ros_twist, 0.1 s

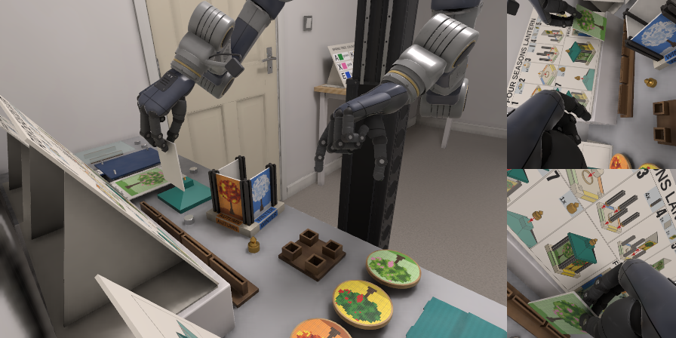R 528 -146 1003, 0 -28 -96, 100 0 0, 0, tips 15 40 124, 23 54 125, 5 53 125, -10 40 59, -21 39 54. L 391 178 986, 44 16 -89, -57 81 -13, 54, tips 15 0 125, 15 -94 125, 6 -44 73, -10 -41 66, -21 -40 60. Base. Camera 814 391 1204, -63 -65 -42, -69 72 -6

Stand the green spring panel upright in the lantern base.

right_twist: {linear: {x: -0.200, y: 0.049, z: 0.027}, angular: {x: 0.00, y: 0.03, z: 0.13}}
right_gripper: {position: 0.000}
right_thumb: {thumb_x: 0.000, thumb_y: 0.000, thumb_z: 0.000}
right_index: {index_x: 0.000, index_y: 0.000, index_z: 0.000}
right_middle: {middle_x: 0.000, middle_y: 0.000, middle_z: 0.000}
right_ring: {ring_x: 0.000, ring_y: 0.000, ring_z: 0.000}
right_little: {little_x: 0.000, little_y: 0.000, little_z: 0.000}
left_twist: {linear: {x: 0.000, y: 0.000, z: 0.000}, angular: {x: 0.00, y: 0.00, z: 0.00}}
left_gripper: {position: 0.055}
left_thumb: {thumb_x: 0.000, thumb_y: 0.000, thumb_z: 0.000}
left_index: {index_x: 0.000, index_y: 0.000, index_z: 0.000}
left_middle: {middle_x: 0.000, middle_y: 0.000, middle_z: 0.000}
left_ring: {ring_x: 0.000, ring_y: 0.000, ring_z: 0.000}
left_little: {little_x: 0.000, little_y: 0.000, little_z: 0.000}
cmd_vel: {linear: {x: 0.000, y: 0.000}, angular: {z: 0.00}}
